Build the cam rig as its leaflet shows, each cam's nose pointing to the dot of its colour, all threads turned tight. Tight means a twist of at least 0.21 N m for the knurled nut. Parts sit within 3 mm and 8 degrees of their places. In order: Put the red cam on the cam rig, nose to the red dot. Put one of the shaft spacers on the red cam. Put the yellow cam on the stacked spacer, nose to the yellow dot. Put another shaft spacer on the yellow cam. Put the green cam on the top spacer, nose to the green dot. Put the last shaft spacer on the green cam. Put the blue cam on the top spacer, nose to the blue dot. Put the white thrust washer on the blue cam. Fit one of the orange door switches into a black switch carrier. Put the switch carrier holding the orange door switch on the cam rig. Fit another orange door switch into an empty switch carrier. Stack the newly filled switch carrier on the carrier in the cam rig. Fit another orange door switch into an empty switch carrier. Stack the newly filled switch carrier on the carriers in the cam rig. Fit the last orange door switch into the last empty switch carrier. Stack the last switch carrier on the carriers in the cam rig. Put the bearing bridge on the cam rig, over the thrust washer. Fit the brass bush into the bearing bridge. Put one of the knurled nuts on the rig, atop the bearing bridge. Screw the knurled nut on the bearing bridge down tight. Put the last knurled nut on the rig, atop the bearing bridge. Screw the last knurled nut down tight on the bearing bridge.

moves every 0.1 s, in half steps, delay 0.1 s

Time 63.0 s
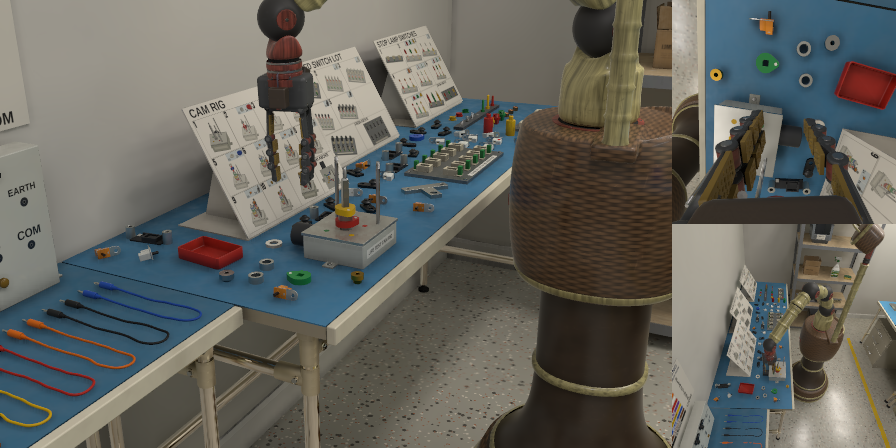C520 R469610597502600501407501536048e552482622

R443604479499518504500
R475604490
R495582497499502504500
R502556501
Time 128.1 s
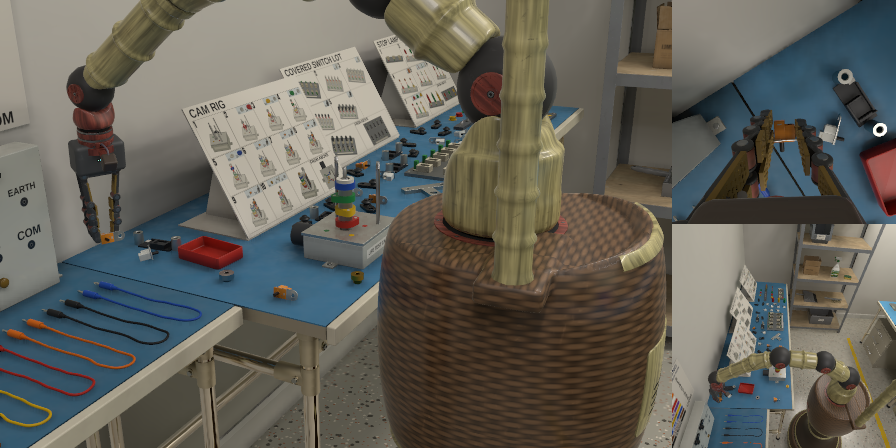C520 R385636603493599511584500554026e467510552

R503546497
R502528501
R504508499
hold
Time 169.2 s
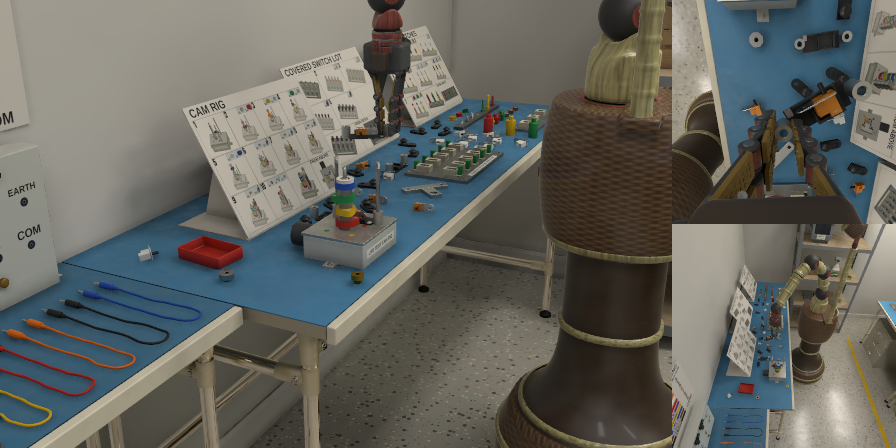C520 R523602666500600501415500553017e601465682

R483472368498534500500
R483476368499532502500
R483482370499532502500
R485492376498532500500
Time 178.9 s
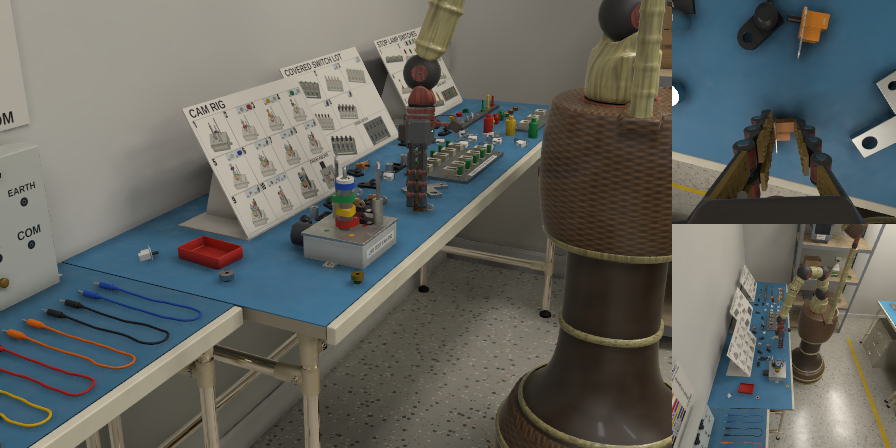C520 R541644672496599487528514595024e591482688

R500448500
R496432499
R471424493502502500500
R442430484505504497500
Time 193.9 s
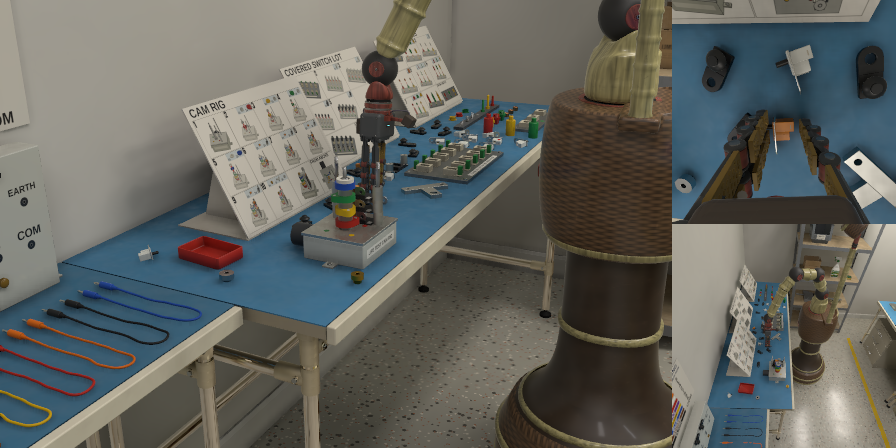C520 R517645688494599487546514588037e580489697

hold
hold
hold
hold
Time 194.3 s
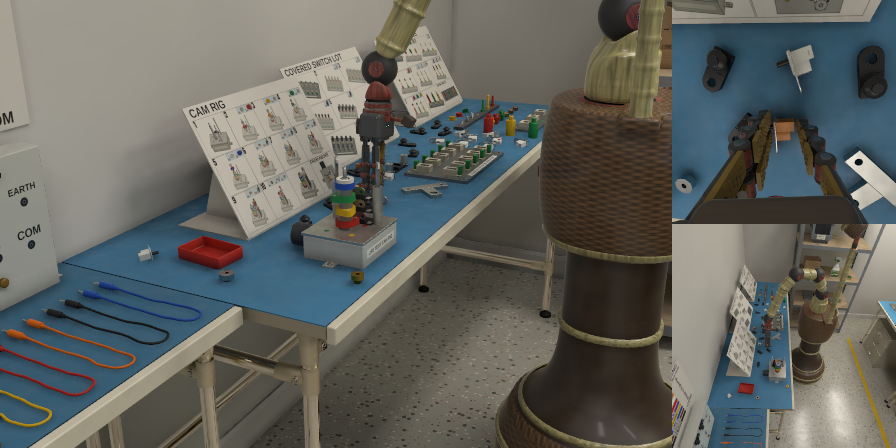C520 R517645688494599488546514588025e580489697

hold
hold
hold
R502486501
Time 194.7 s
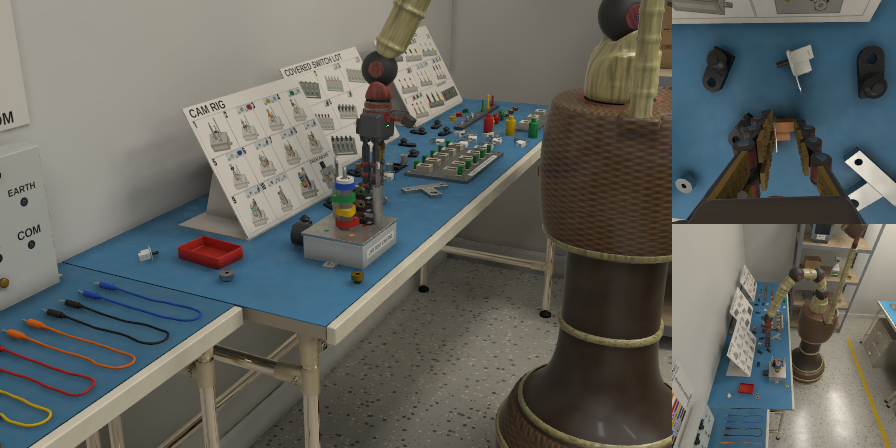C520 R517645688494599488546514588024e580489697

R502470501
R502446501
R504428507500496500500
R510420530502480500500
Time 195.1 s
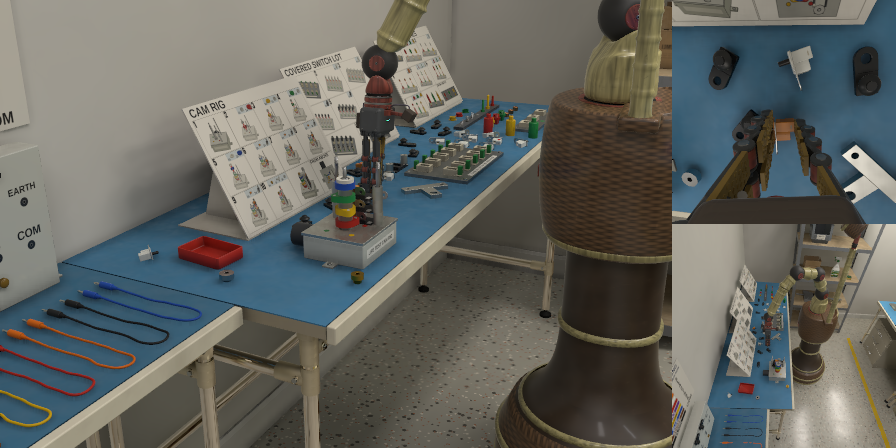C520 R517638688493599488546514588024e585482698

R519424557504458499500
R526432592506432499500
R533444620508414498500
R539462635510404498500
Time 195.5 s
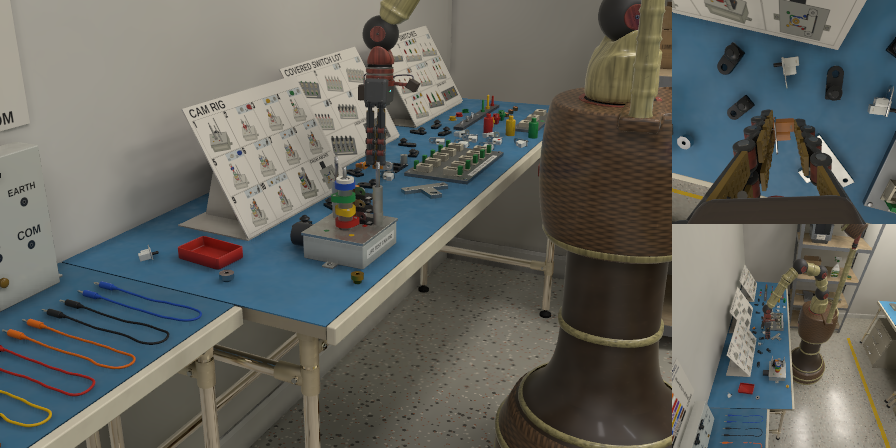C520 R521623702497599489513511599024e592474706

R539482637510400499500
R539504635511400501500
R538522633509402504500
R535544621510410506500
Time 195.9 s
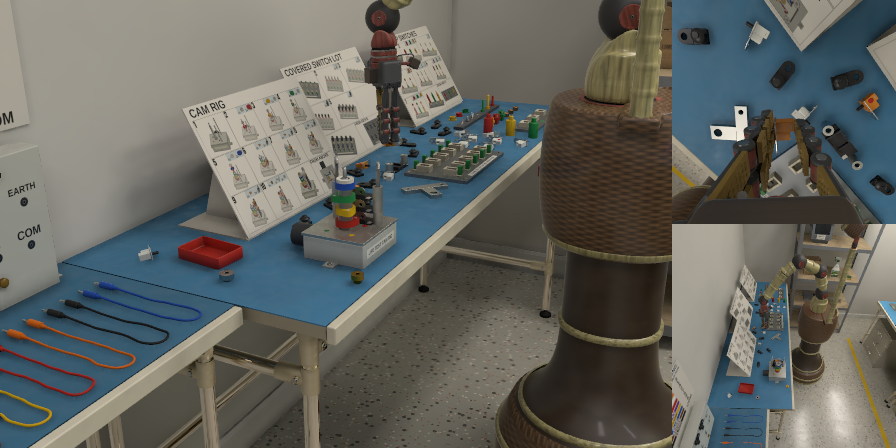C520 R529621729502600495446505584024e595474717

R531556604508422506500
R522554569505448505500
R511536536503474503500
R505518511502490501500
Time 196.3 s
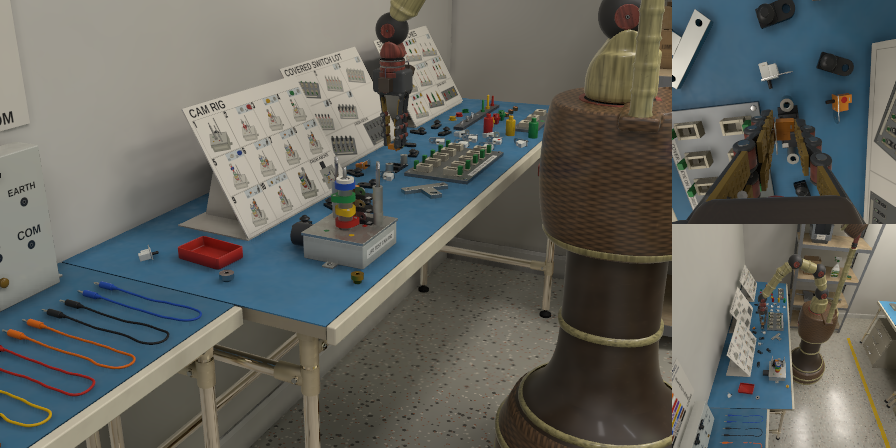C520 R533632748500600499414500552024e593480725

hold
hold
hold
R506512507
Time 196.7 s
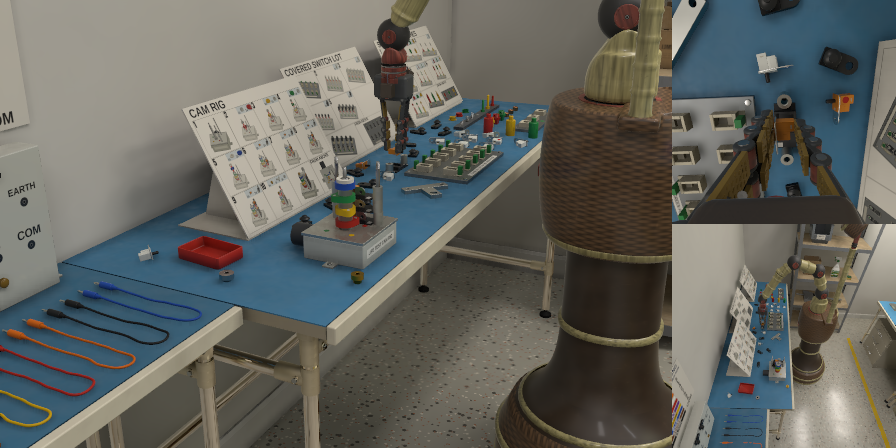C520 R533633748500600500413500549024e592480725

R507526511
R507538511
R504538507
R503530503
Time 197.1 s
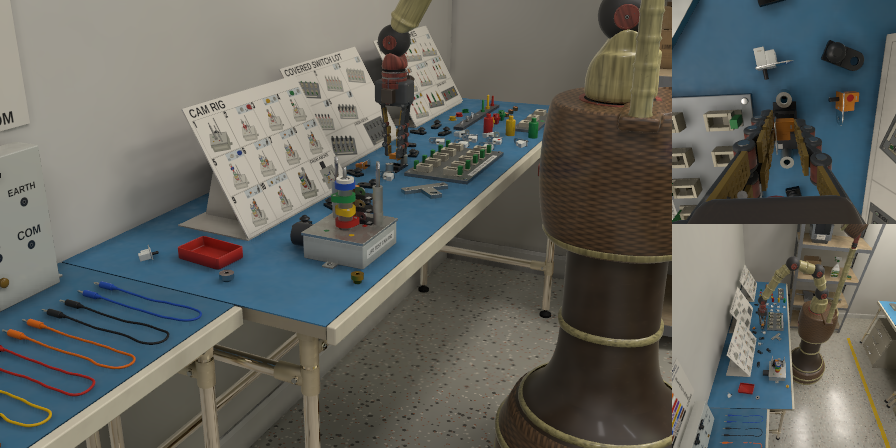C520 R534639750500600500413500550024e589485728

R502518501
hold
hold
hold
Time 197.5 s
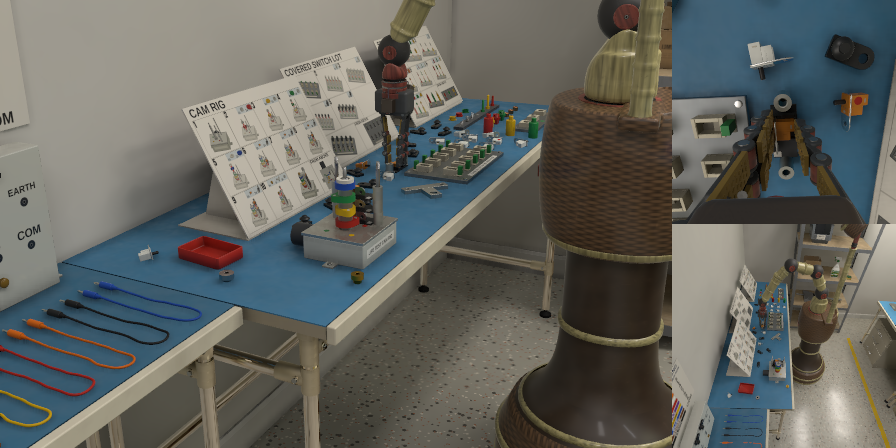C520 R534643750500600500413500549024e588487728

R502500501
R502502501
hold
hold
R502498501
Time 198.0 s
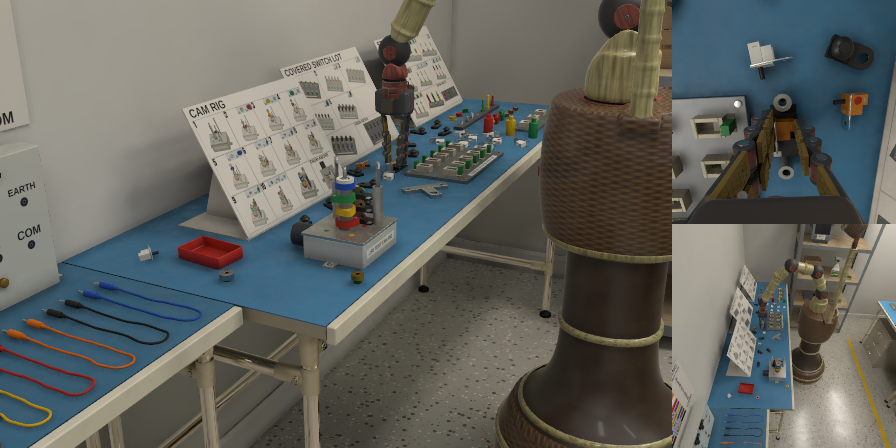C520 R534643750500600500413500549024e588487728

hold
hold
hold
R502496501
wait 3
R502496500500500500510
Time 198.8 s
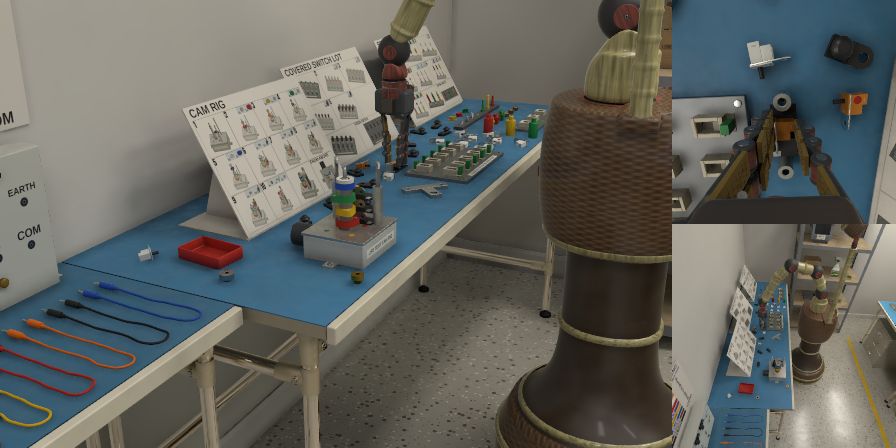C520 R534643750500600500413500549024e588487728

R502496500500500500507
hold
hold
hold
hold
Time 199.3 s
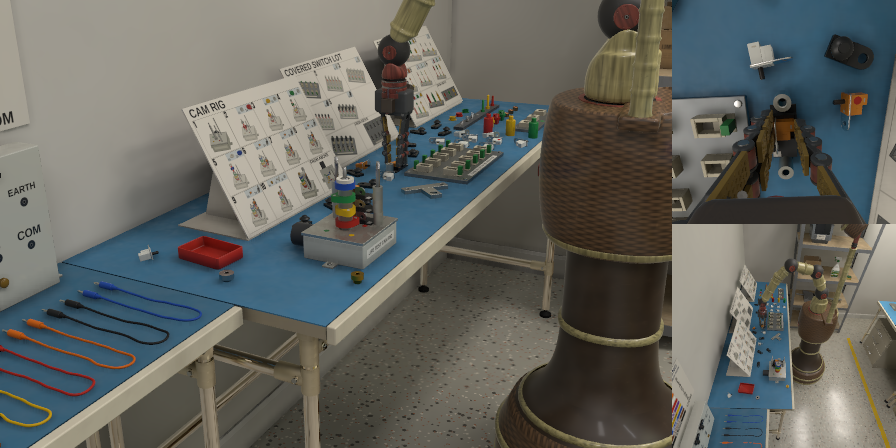C520 R534643750500600500413500549029e588487728

hold
R504488501
R504476501
R502458501500496500500
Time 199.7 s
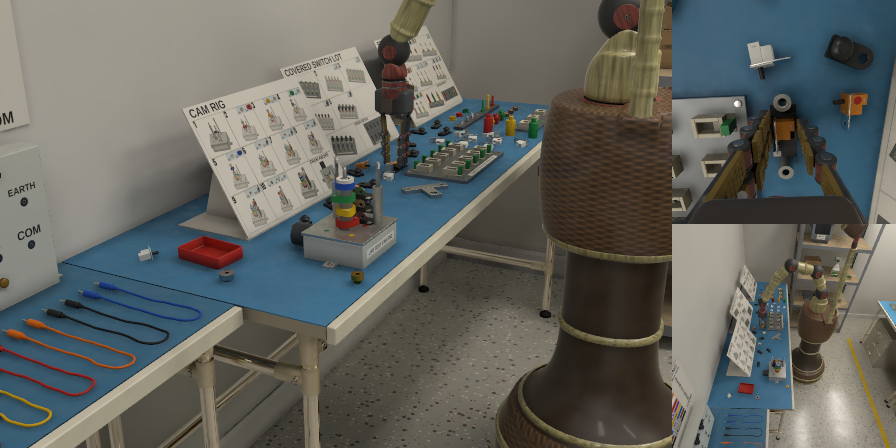C520 R534642750500600500413500549031e589485728

R505448505500488500500
R510456514500462500500
R517472525500436500500
R521488532500416500500
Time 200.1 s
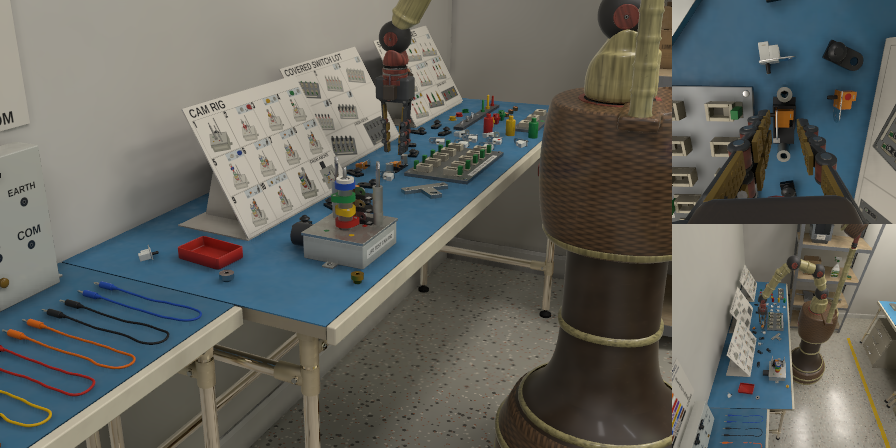C520 R535634752500600501406499533031e594480728

R522494536498408500500
R524498537498404499500
R524504535500406500500
R520520530500418500500
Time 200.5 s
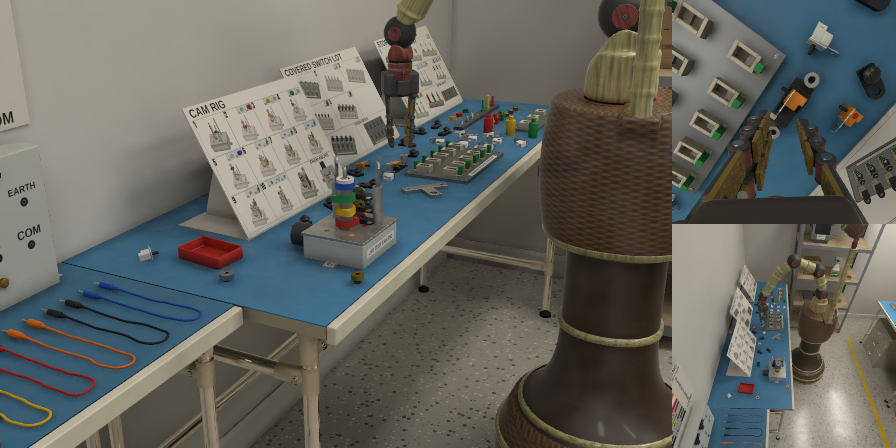C520 R539633759500600500405500469031e596480732

R517538525500434500500
R510550514500462500500
R503550505
R502534500
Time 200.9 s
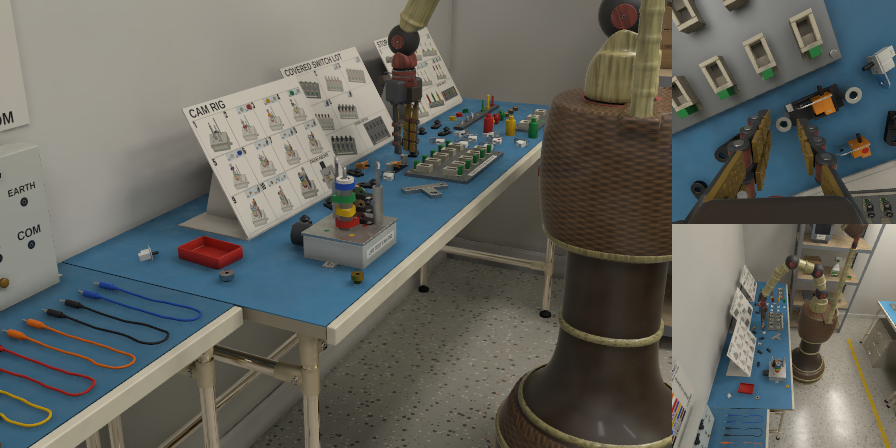C520 R542642763500600500424500435031e592486736

R502516500
hold
hold
hold
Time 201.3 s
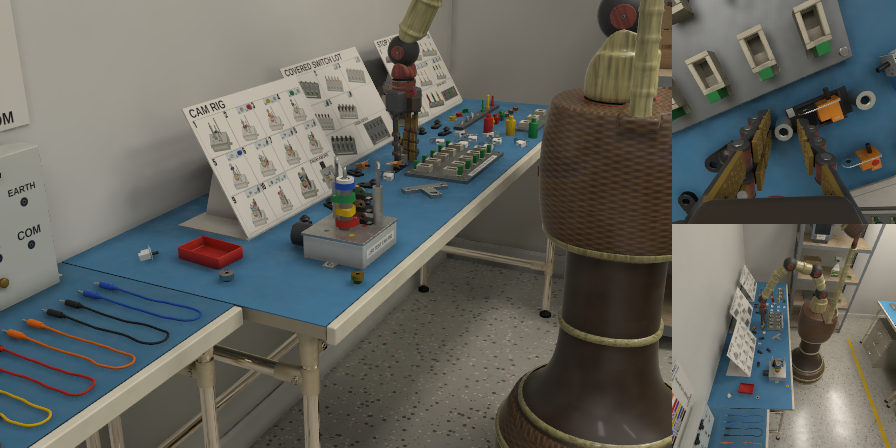C520 R542646763500600500423500436031e591488736

hold
R502498500500498500478
hold
hold
hold
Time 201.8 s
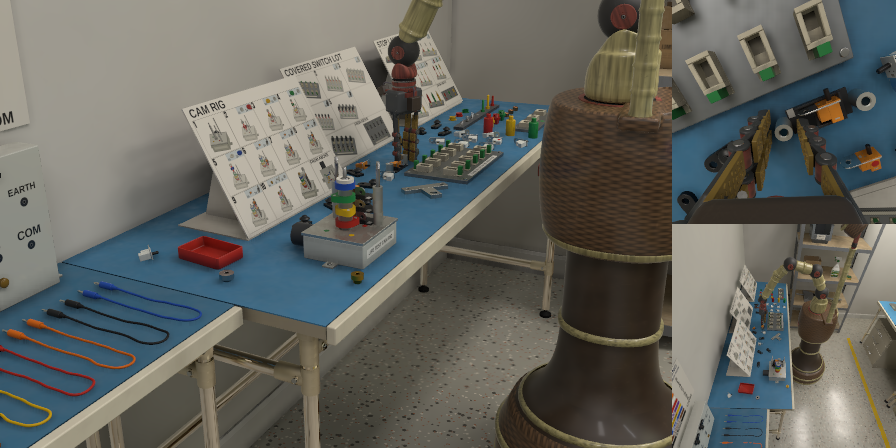C520 R541646763500600500424500435031e591488736

hold
hold
hold
hold
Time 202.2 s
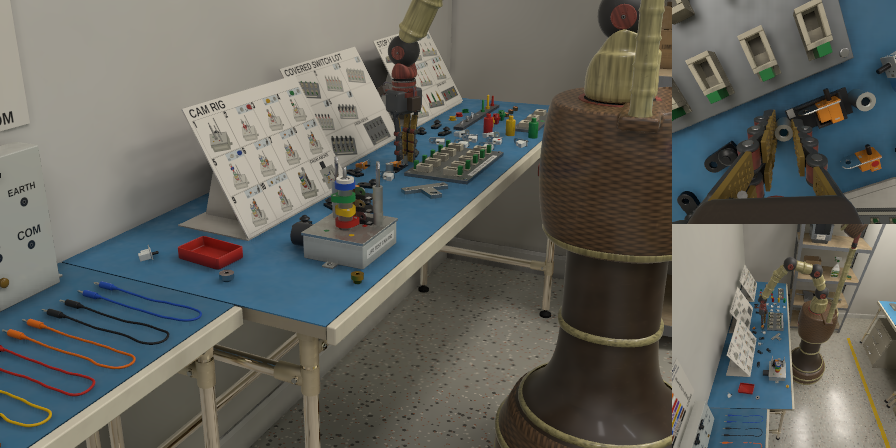C520 R542646763500600500424500435018e591488736

R502494501
R502482501
R502466501
R502438500
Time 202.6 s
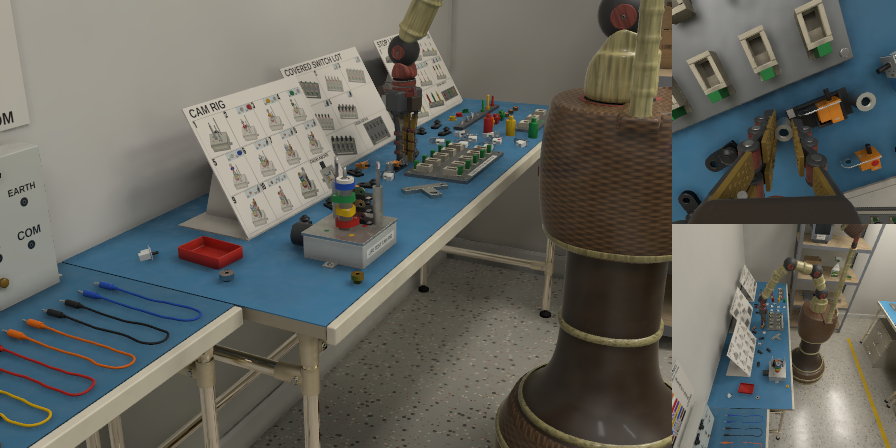C520 R542644764500600500424500435018e593486736

R503420495500504500500
R501420479500514500500
R503436464500524500500
R504462458500526498500
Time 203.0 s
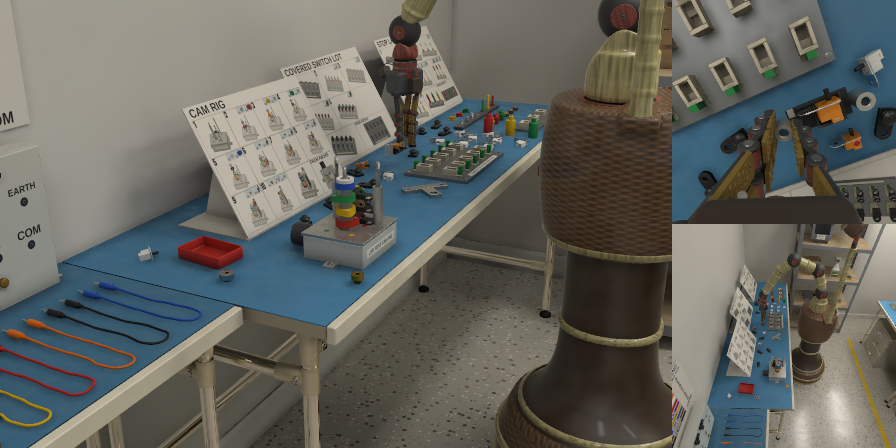C520 R542630761500600501420500440017e599476730

R503480464498524499500
R503494481498514500500
hold
hold
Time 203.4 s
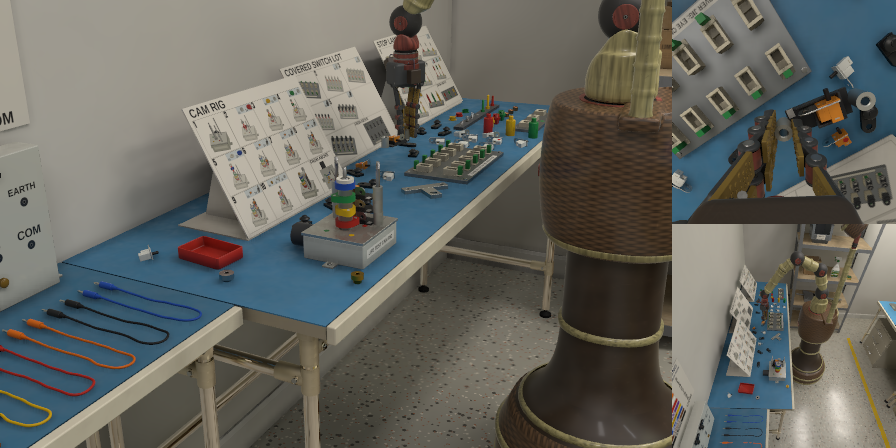C520 R542626755500600500413500451017e600474727

hold
R502496500 B500501500
B500505500
B499514500
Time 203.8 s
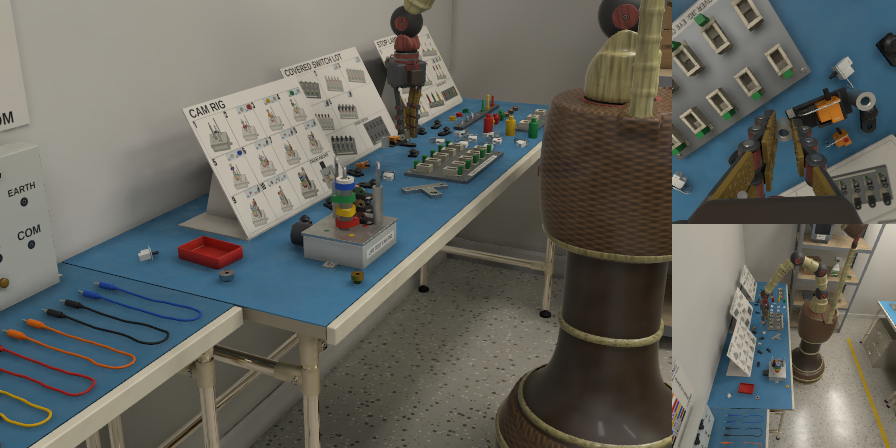C520 R542626755500600500413500451017e600474727

B498524500
B497533500
B497542500
B497549499
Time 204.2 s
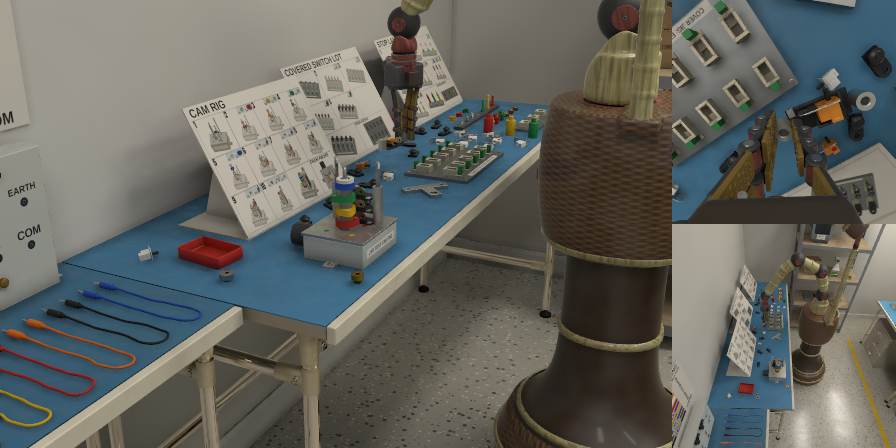C520 R538626745500600500413500451017e595474715

B496555499
B496560500
B495564500
B495566500
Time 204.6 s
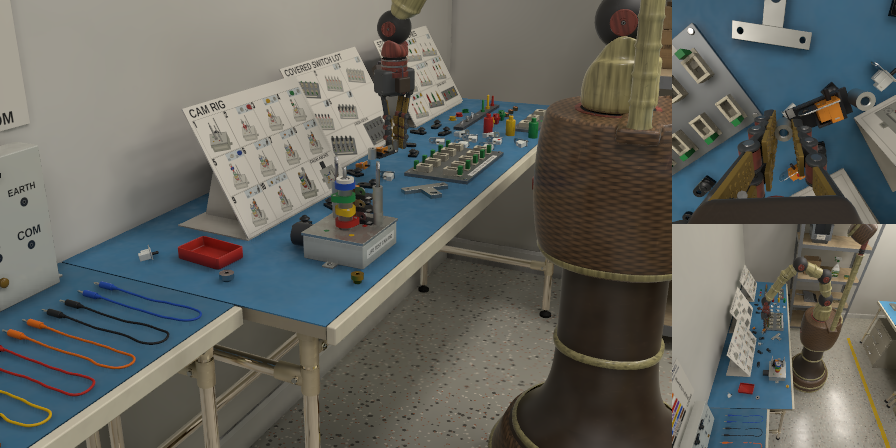C520 R530626724500600500413500451017e587474693

B495566500
B496564500
B496561499
B496557499
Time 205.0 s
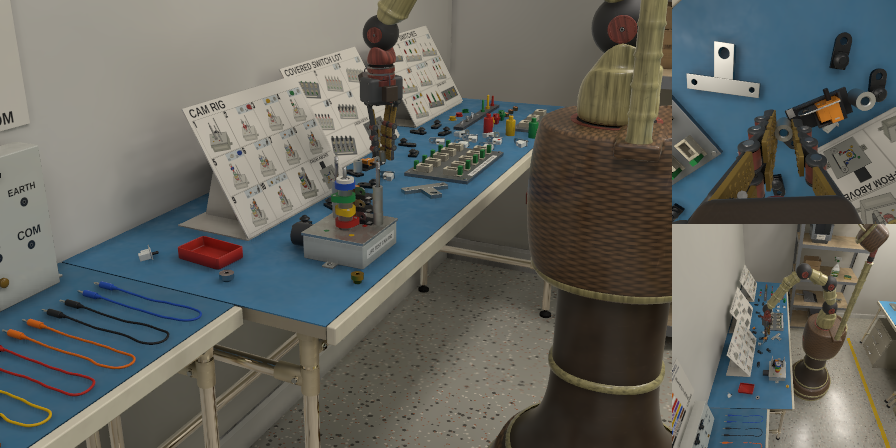C520 R521626698500600500413500452017e578474668

B496551500
B497543500
B498535500
B498526500
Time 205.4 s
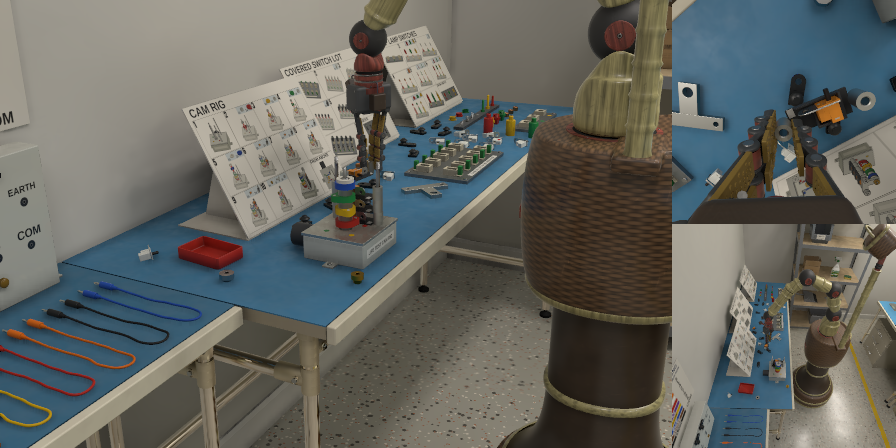C520 R514626680500600500412500452017e571474651

B499517500
hold
hold
hold
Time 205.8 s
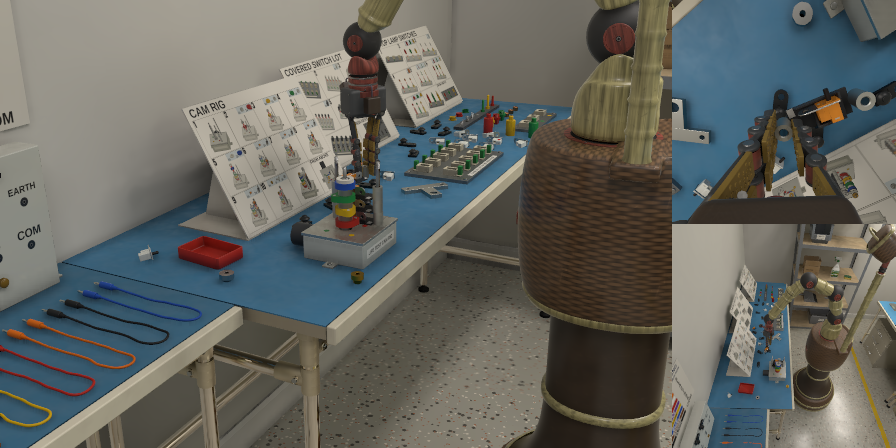C520 R511626675500600500412500452017e570474647

hold
hold
hold
hold
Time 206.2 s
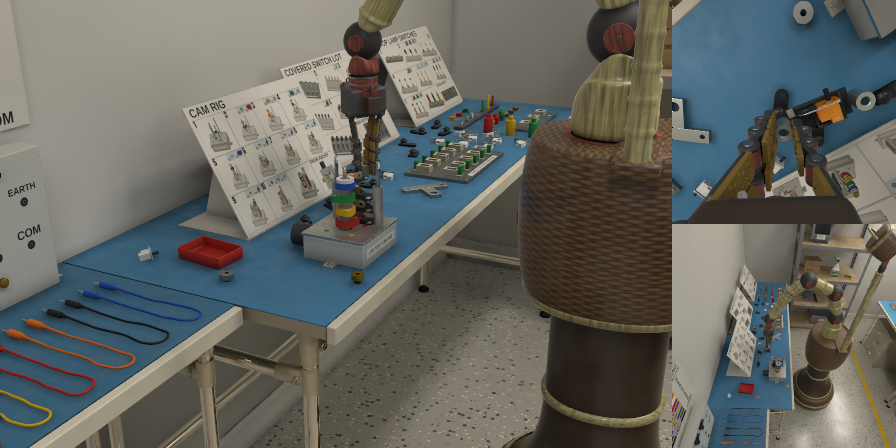C520 R512626675500600500412500452017e569474647

R502496501
hold
hold
R503494497500502500500
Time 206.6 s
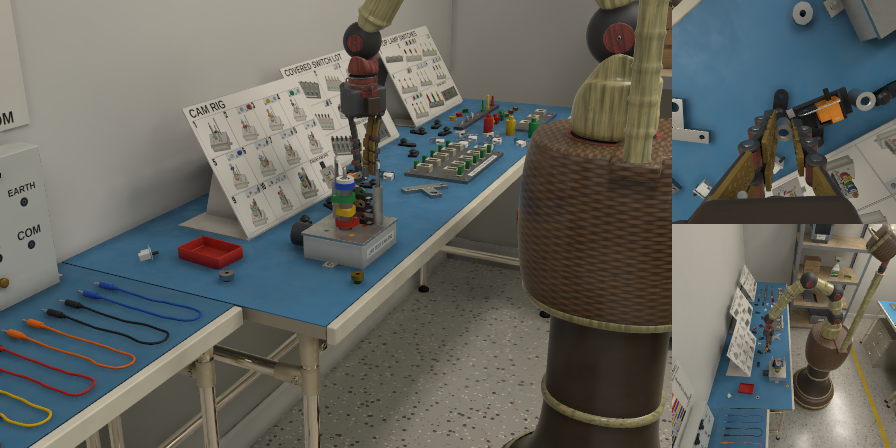C520 R511626675500600500412500452017e570474647

R504482483500512500500
R505462462500526500500
R506432426500548500500
R509408397500566500500
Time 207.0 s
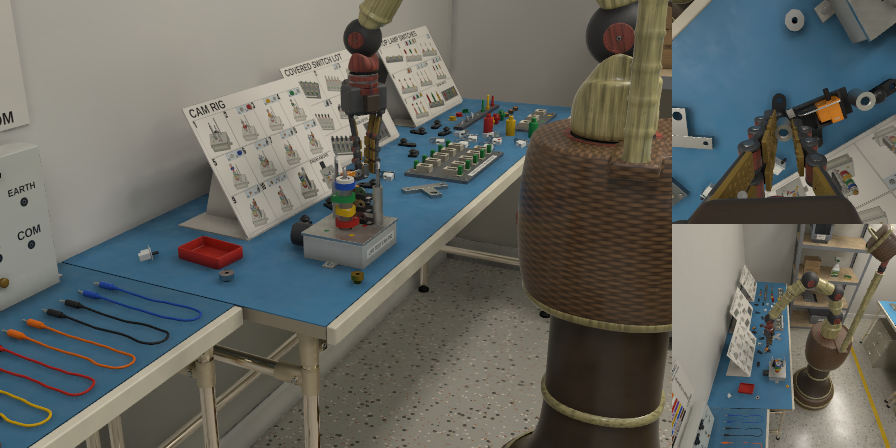C520 R512622670500600500407500463017e574469641

R508394380500576500500
R509394376498580499500
R510412371496586499500
R510434369496588499500
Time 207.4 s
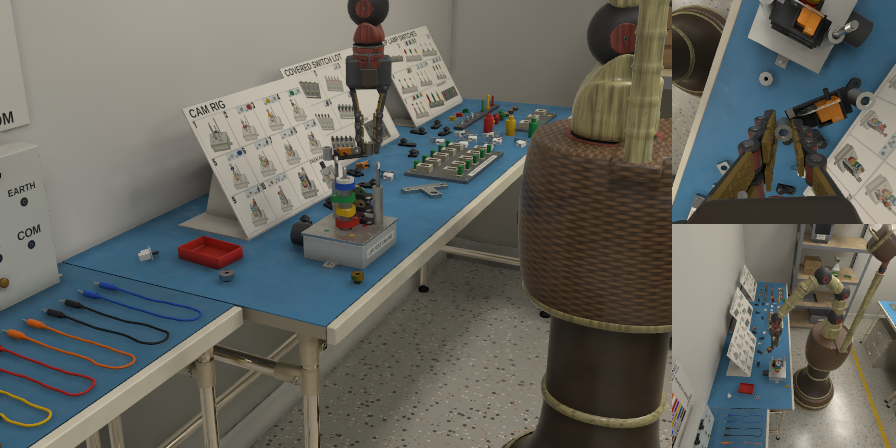C520 R513602645499600501401499517017e587457627

R508468370498588499500
R508494378498582499500
R507508407498560499500
R506506445496538501500
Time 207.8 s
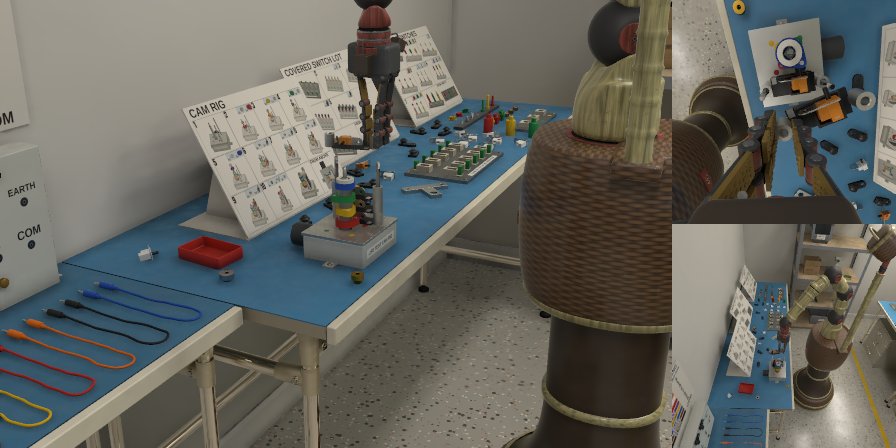C520 R515597619500600501428499569017e590455617

R505502478496518501500
hold
hold
R502496500
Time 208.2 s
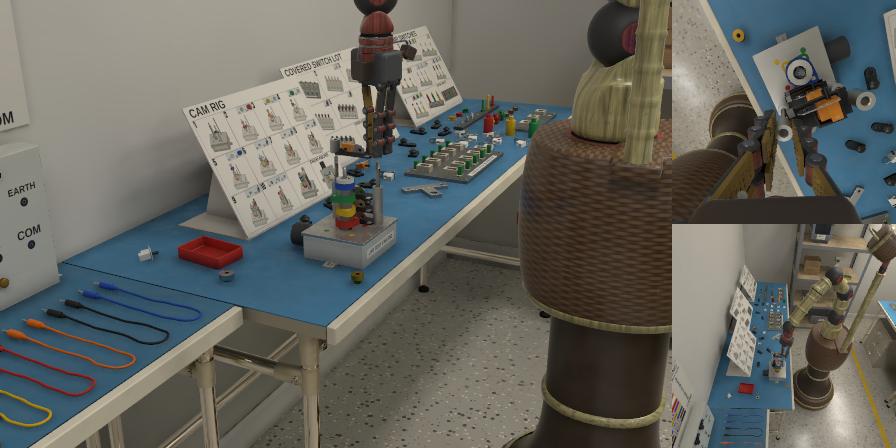C520 R515598614499600500436500577017e590455617

hold
hold
R504500501
R505504503
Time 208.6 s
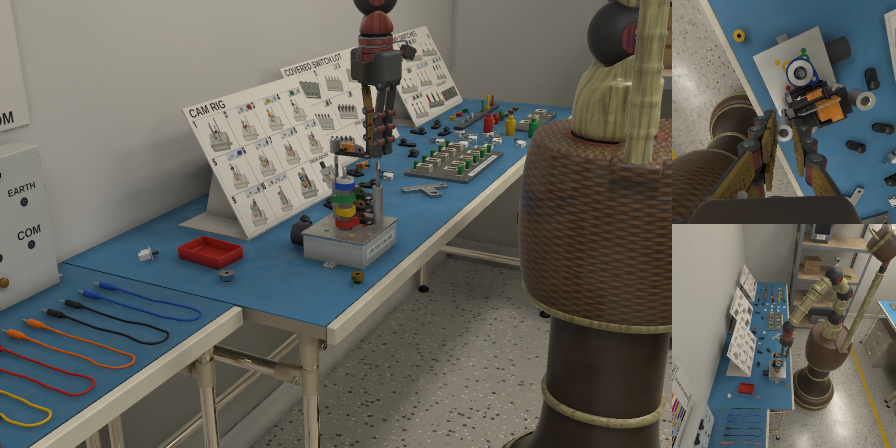C520 R515598614500600500436500577017e590455617

R505508503
R502512501
R502522500
R502534500
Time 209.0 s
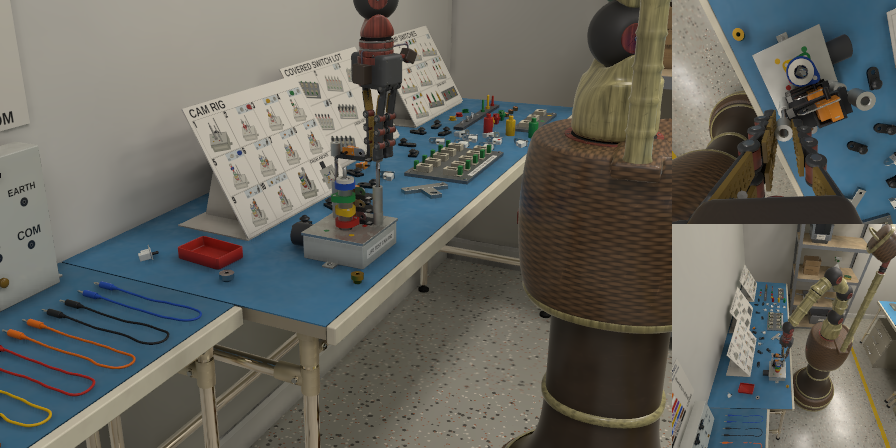C520 R515600614500600500436500577017e588456617

R502550500500500500500
R502554500
R502542500
R502520500
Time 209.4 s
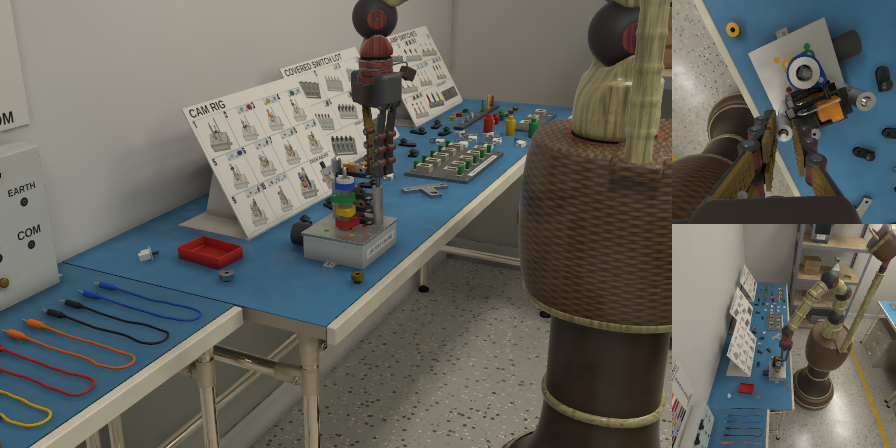C520 R515611614501600500436500577017e581461616

R502504500
hold
hold
R502496501
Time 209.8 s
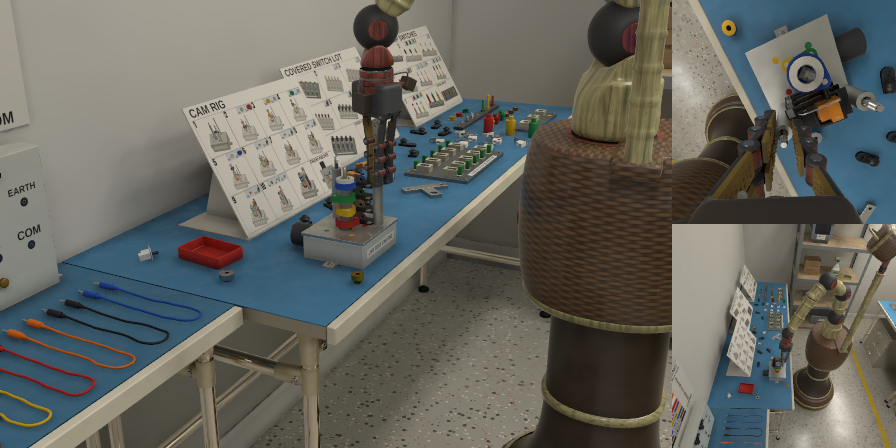C520 R515613614500600500436500577017e580461616

hold
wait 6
R502496501500500500510
hold
hold
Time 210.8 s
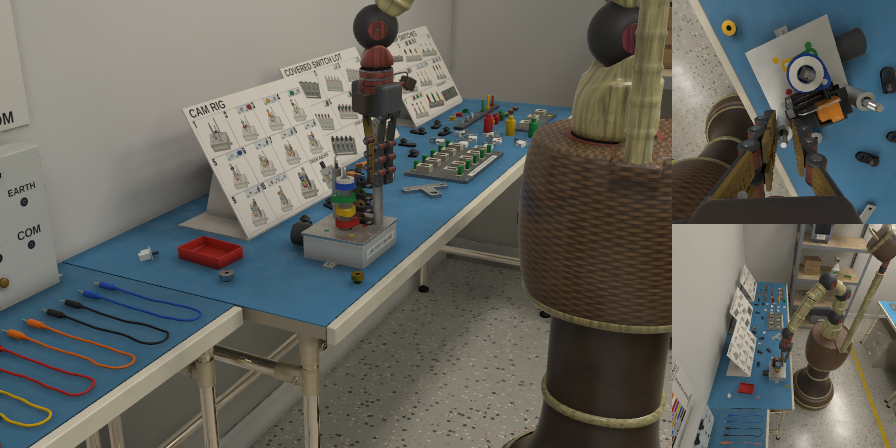C520 R515612614500600500436500577017e581461616

hold
hold
hold
hold
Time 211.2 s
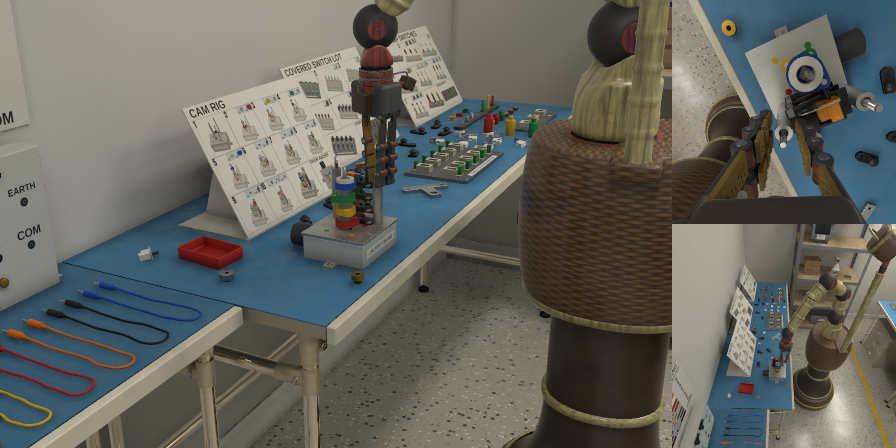C520 R515612614500600500436500577028e581461616

hold
R502486500500500500515
R502474500
R502450500
R505434503
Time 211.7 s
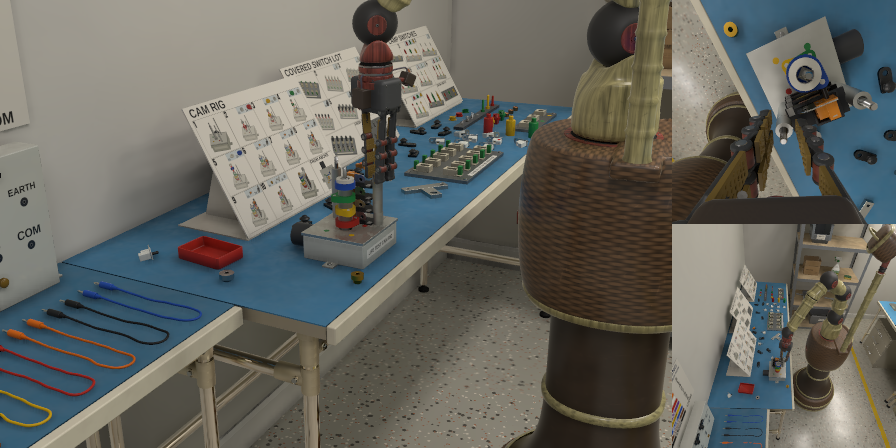C520 R515608614500600500436500577033e584459616

R509434518500494500500
R521454540500484500500
R533480572500470500500
R544500600500458500500
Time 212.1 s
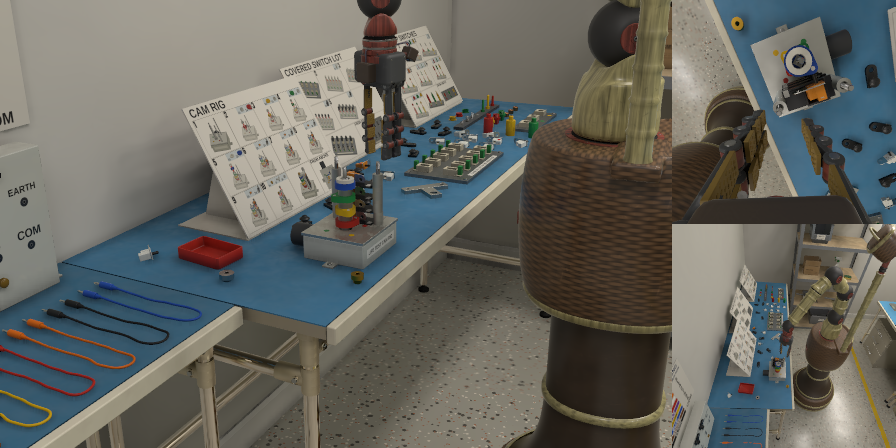C520 R519598622499600500428499569043e592454619

R553526617500452498500
R556544622500450500500
R558560621500448500500
R558564621502448500500
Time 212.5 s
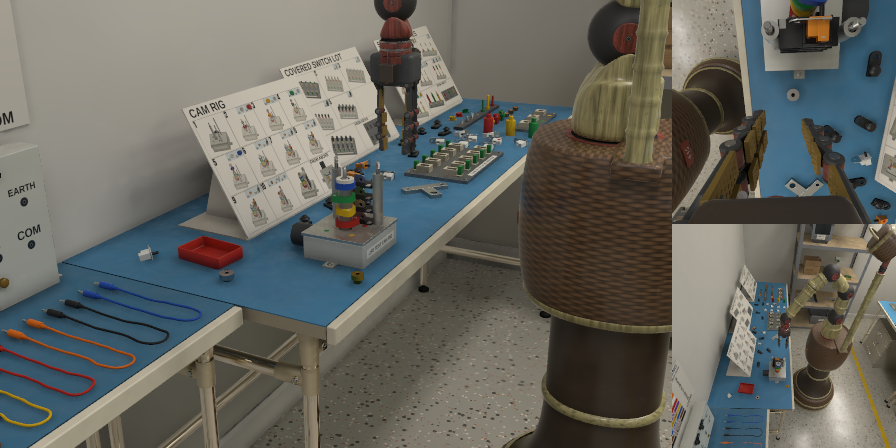C520 R529607646500600499408500540043e592456629

R558566623502448501500
R558566623502448501500
R558566623502448501500
R557566624504448501500
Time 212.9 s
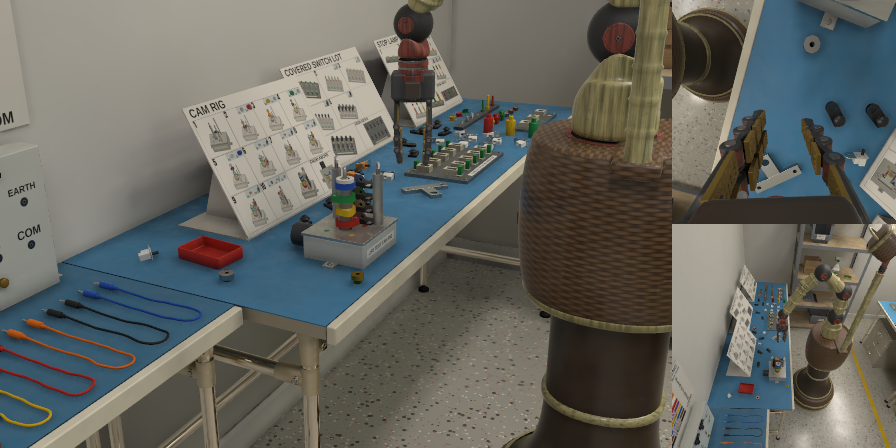C520 R540621671500600498400500504043e588463644

R556566620504450499500
R551560611504454499500
R538546583504464501500
R526528551504476501500
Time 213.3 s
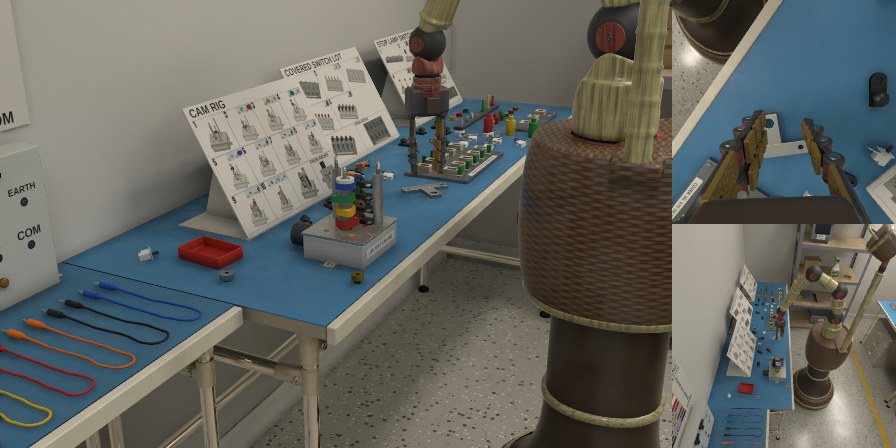C520 R550633693500600499404499473043e586472660

R514512521
hold
R500498500502500500500
hold
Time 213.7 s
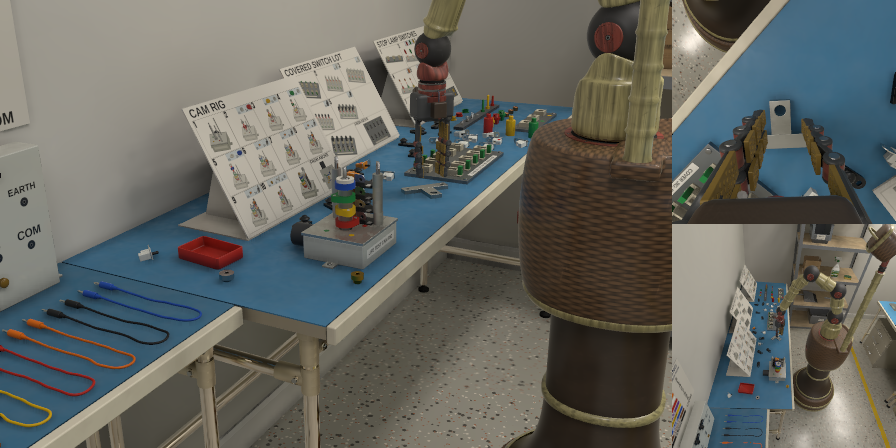C520 R552635696500600500405500468043e586473662

hold
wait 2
R501496498
R501496496
hold
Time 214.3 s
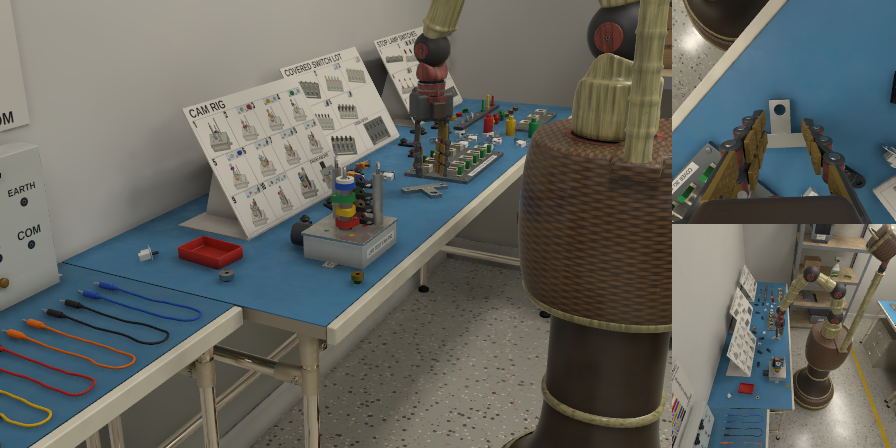C520 R551635696500600500405500468043e586473662

hold
hold
R502510501
R505526505
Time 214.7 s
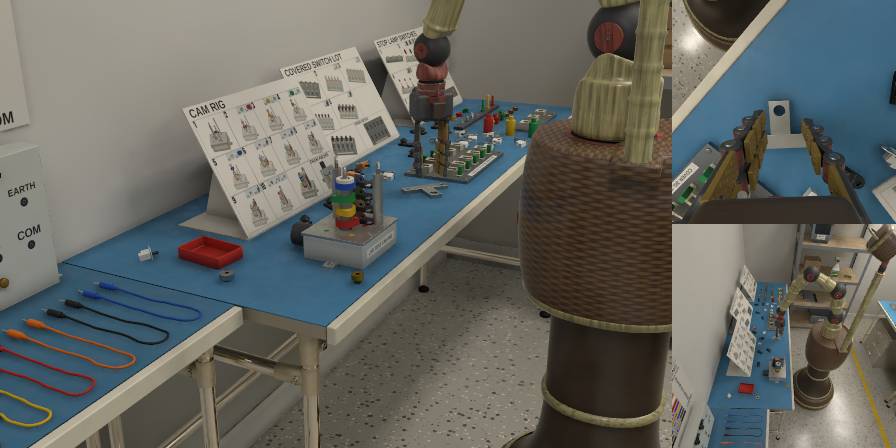C520 R551635696500600500405500468043e586473662

R508546506
R506554507
R505544503
R504522501
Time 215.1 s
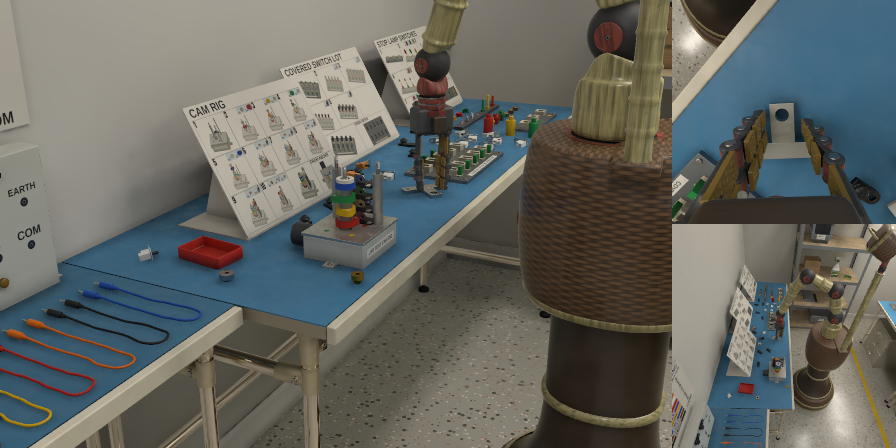C520 R552646698500600500405500468043e582481668

R502504500
hold
hold
R501498498500500500477
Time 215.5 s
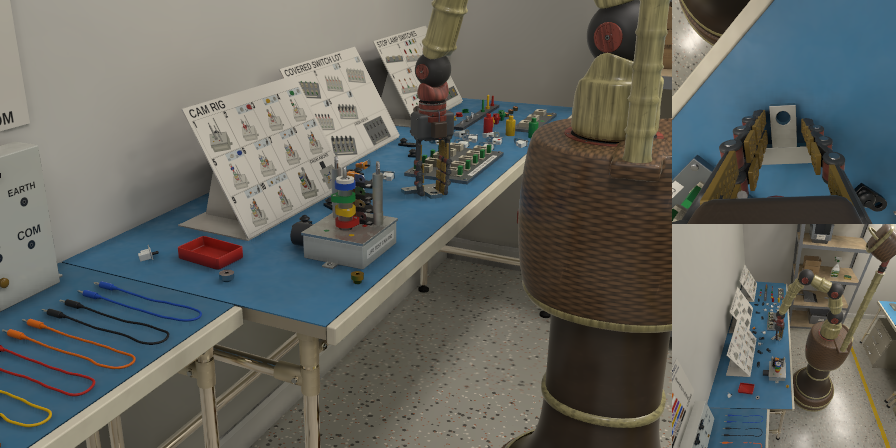C520 R552647698500600500405500468042e582481668

hold
hold
hold
hold
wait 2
